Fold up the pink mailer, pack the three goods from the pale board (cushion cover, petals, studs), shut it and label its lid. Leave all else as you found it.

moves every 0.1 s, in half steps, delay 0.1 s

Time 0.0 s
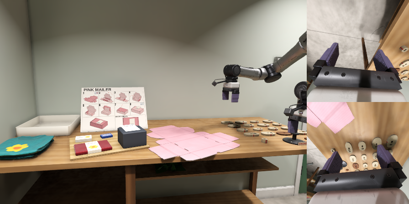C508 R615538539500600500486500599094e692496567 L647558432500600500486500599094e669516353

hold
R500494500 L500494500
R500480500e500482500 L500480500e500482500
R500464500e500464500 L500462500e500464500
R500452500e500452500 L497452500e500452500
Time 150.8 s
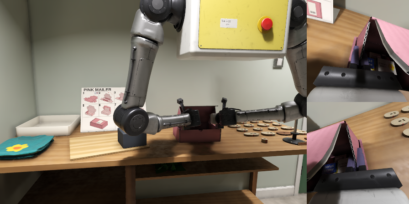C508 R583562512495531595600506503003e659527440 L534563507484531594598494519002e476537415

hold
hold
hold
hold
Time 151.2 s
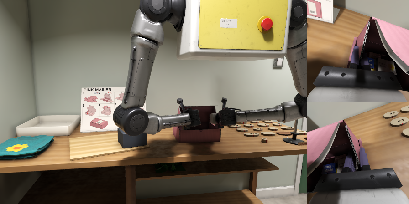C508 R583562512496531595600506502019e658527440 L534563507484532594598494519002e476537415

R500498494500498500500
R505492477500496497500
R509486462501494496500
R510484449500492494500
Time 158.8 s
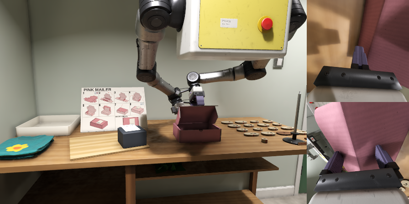C508 R559545507506584446491554583087e633490509 L545572536526589462507459409000e488493495

hold
hold
L499500501500500500500
hold
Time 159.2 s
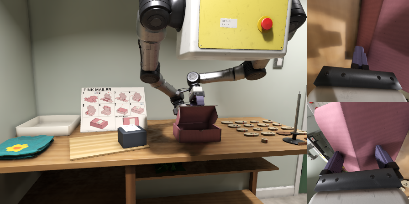C508 R559545507506584446491554583087e633490509 L546574534524588460506457410000e493494494

hold
L501510490
L502518480
L502520477
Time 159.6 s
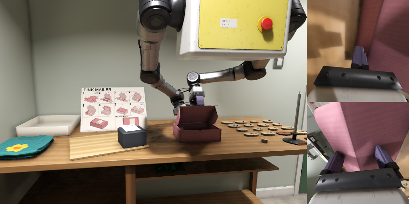C508 R559545507506584446491554583087e633490509 L547575533524588459505457410000e493495494

L502514483
hold
hold
hold
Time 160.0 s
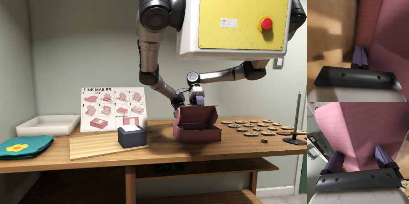C508 R559545507506584446491554583087e633490509 L547577531524588460505457410000e492497493

R501516493528500502492
R502530486555500506487
R502534483560500507500
R501530487551500507481
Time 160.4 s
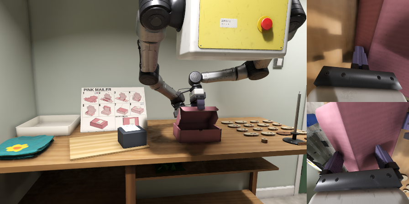C508 R559548505504595468490533594083e636490508 L547577531524588460505457410000e492497493

R501528493547500506500
R501528493547500506492
R500526497544500506500
R500522500540500505494
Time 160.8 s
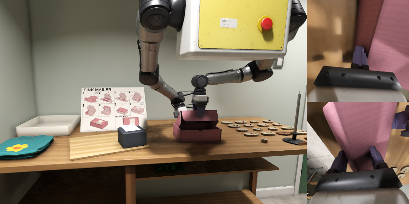C508 R559554503500600501489499599062e639492506 L547577530524588460505457410000e492497493

R500520503537500505500
R502520504535500503497
R502518504533500503500
R500518503528500502500
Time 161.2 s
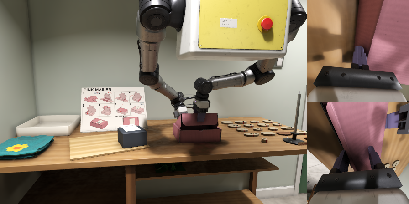C508 R559558503497597526489474596054e639495504 L547577531524588460505457410000e492497493

R501520501527502504500
R500524500526502502500
R501526499526500502500
R503526497521500501504e490518490
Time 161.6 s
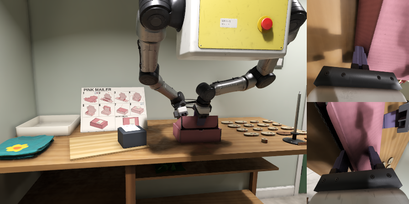C508 R559562502495590543491457590054e639500501 L547577531524588460505457410000e492497493

R503524494499500499500
R503522491473502494512
R504520487455502493500
R502516486446500493508
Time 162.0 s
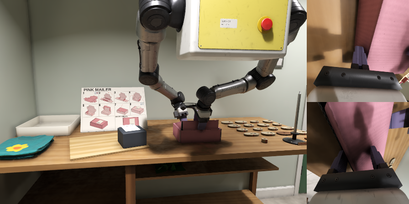C508 R559566500496593538490462592067e638502500 L547577531524588460505457410000e492497493

R502516486448500494500
R503516489455500495500
R501516493463500495500
R501514496470500496500
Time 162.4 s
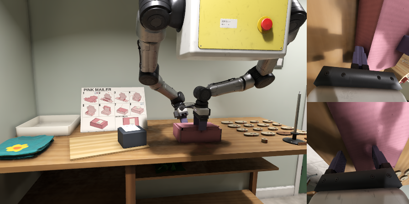C508 R560569497499600505489495599071e638500501 L547577531524588460505457410000e492497493

R500508497
R500504497493500499500
hold
hold
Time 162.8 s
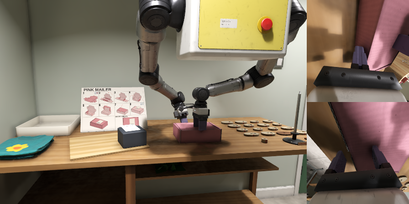C508 R560570497500600495489505599071e637500501 L547577531524588460505457410000e492497493

R501480499e502486510
R503456500500500500500 L500496500500500500530
R512426508 L499476510
R526412514503500500460 L496454524
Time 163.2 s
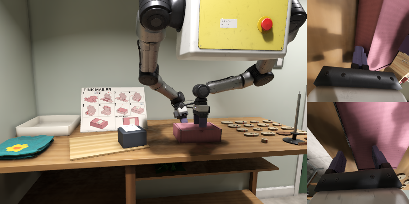C508 R560566497500600495489505599071e638497503 L547577530524588459505457410000e491497493

R546406524503500500460 L488432530e472458520
R562412531503502500460 L475420526504498501500
R569416535503502500460 L451422508513494507500
R567418534501500499460 L429432488522488512500
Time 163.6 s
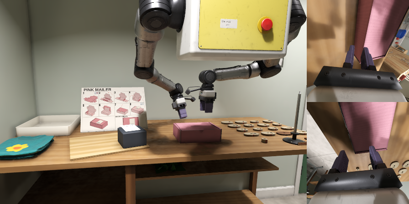C508 R568547501500600497490503599058e649487505 L545564535524589461506458409021e485489497

R567418534500500500460 L410436470527482515500
R567418534501500501460 L402436464530480515500e362434468
R570418534503500500500 L399436461533480515500
R569420532 L399436461533482515500
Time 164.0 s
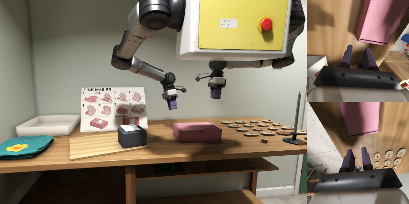C508 R584528509499600499490501599018e663474503 L525549530517597484522480404030e458478494

R556434526501500499500 L397436460530482515500
R540452519 L397434460530482515500
R520474511 L396434461531482516500
L400436463530482515500
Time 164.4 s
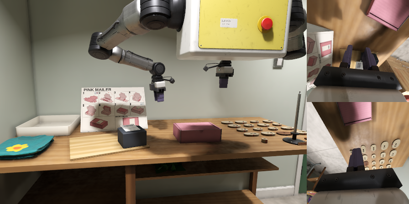C508 R595516514500600500490500599000e674464498 L504535523508599509535506407030e435466482

L417448468524484512500e438464432
L439460477519488509500e458472449
L469480489
L490494496503498503500
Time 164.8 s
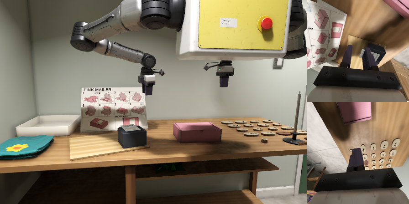C508 R595515514500600500490500599000e675463497 L489525517499597525543523413030e421458468

hold
L501500501
hold
hold
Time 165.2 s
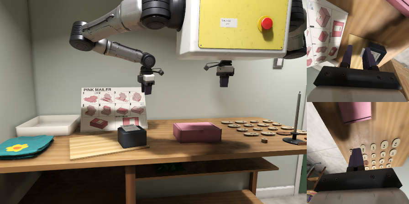C508 R595515514500600500490500599000e675463497 L488525517497597526543525413030e420458467

hold
L499500501
hold
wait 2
R500504500e500498503 L500504500e501502501
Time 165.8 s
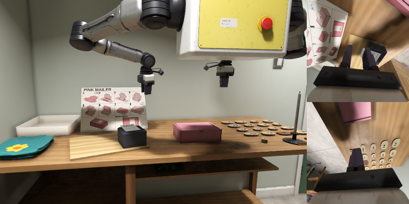C508 R595515514500600500490500599000e675463497 L487525517497597526543525413030e420458467

R500514500e500508503 L500514500e501512501
R500528500e500526500 L500528500e501528501
R500542500e501540499 L500542500e501540501
R500554500e500548500 L500554500e501548501
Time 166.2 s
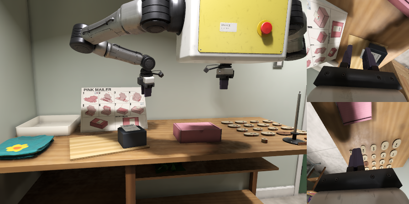C508 R595519514500600500490500599000e675465498 L487529517497597526543524413030e420460467

R500554500e500548500 L500554500e501550501
R499550499e500548500 L501548499e500548500
R500544500e500544500 L500544500e500546500
R500544500e501546499 L500546500e500546500
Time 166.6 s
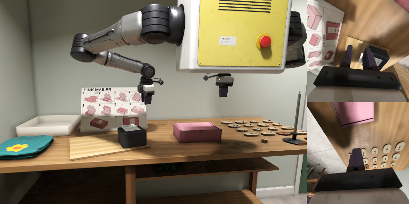C508 R595529514500600500490500599000e675475498 L487538517497597526543525413030e420470467

R500542500e501542499 L500542500e500542500
R500536500e500538500 L500536500e500538500
R500536500e500538500 L500536500e500538500
R500538500e500538500 L500538500e500540500
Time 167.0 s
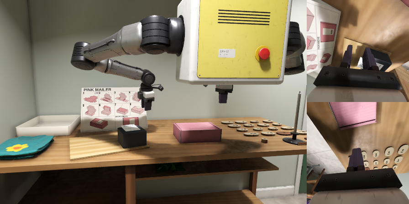C508 R595539514500600500490500599000e675484498 L487548517497597526543525413030e420479467

R500538500e500538500 L500536500e500538500
R500528500e501532501 L500528500e499532499
Re501520501 L500514500e499520499
R500502500
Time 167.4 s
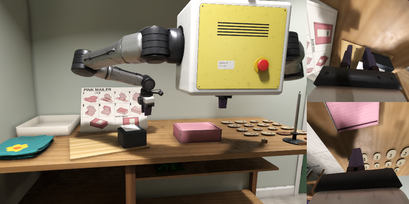C508 R595545514500600500490500599000e675492498 L487555517497597526543525413030e420487467

hold
hold
hold
hold
L500500503
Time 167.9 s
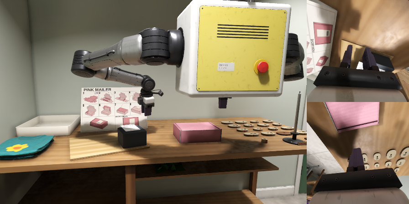C508 R595545514500600500490500599000e675492498 L487554517497597526543525413030e420487467

L502500510503500497500
L503498517508502494500
L506498525513504493500
L508496535515504490500
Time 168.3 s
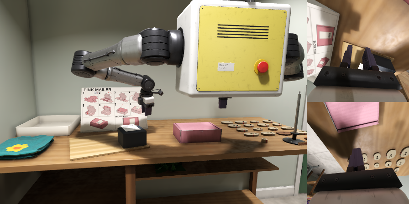C508 R595545514500600500490500599000e675492498 L488554520500596529543526414030e420488467

L508492546521506487500
L507488554527508484500
L507482559532510484500
L507476565535510484500
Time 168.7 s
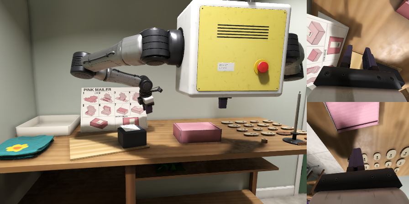C508 R595545514500600500490500599000e675492498 L490553528509591541543534416030e419489465

L506470569538514484500
L504464571541516483500
L502458568545520485500
L497452564549522486500
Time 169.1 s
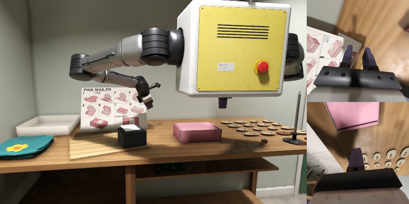C508 R595545514500600500490500599000e675492498 L491547542524575562540550423030e419491463

L493448557549526489500
L490446548551528493500
L488446538551532496500
L486448526551534499500
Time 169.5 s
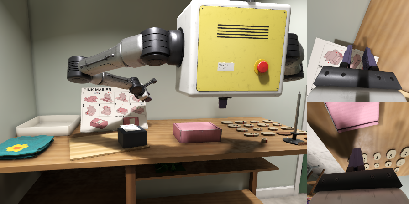C508 R595545514500600500490500599000e675492498 L490535555544544578531574440030e417494460

L483452515551536504500
L480462500550538509500
L478470488547540512500e492516476
L477482475541542515500e492516476
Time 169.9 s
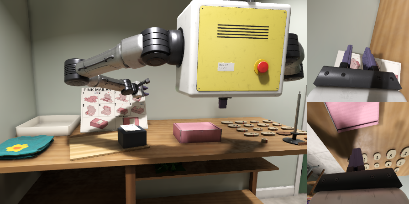C508 R595545514500600500490500599000e675492498 L487527557561521576517590461030e416497456

L475496465537544519500e494514478
L472506457533546520500e495512479
L466516448527546523500e494510478
L460528443523546525500e494510478
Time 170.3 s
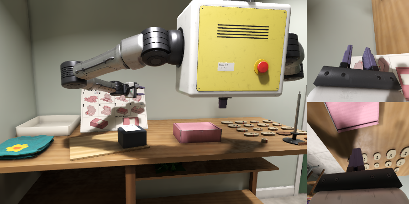C508 R595545514500600500490500599000e675492498 L481525550583512555494599488030e414499451

L456536439519544526500e494508480
L452542435513544527500e495506482
L448544433508542527500e495506482
L443544432503540525500e495506482
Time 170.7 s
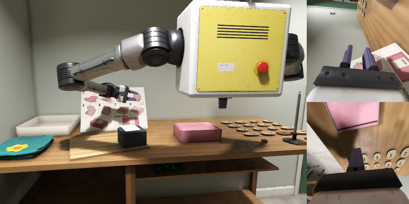C508 R595545514500600500490500599000e675493498 L472532538592521533477597503030e413501446

L440544432499538524500e495504482
L439540434495536523500e497502486
L439538436492532520500e497502486
L443532440491528519500e497504489
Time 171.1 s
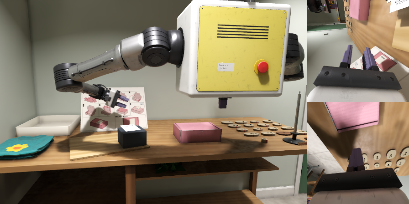C508 R595545514500600500490500599000e675492498 L460541525592537507462592512030e412502443

L446528443490526516500e497502489
L451522450490522513500e498500490
L458516457492518512500e498502493
L465512464492516512500e498502493
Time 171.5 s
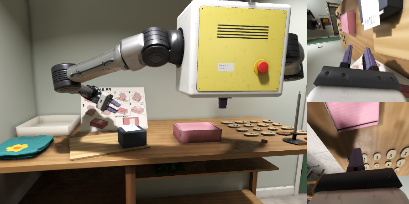C508 R595545514500600500490500599000e675492498 L447547512587548487453587514030e411502440

L472510471492512509500
L478506479494508506500
L486502489497504503500
L494502494
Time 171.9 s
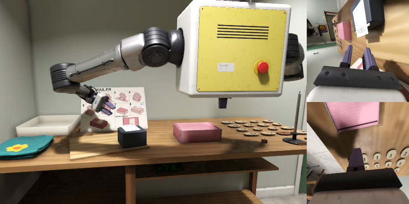C508 R595545514500600500490500599000e675493498 L441549506582552478450585514030e410502439

hold
hold
hold
L507514498497502489500
L514532497492502473500
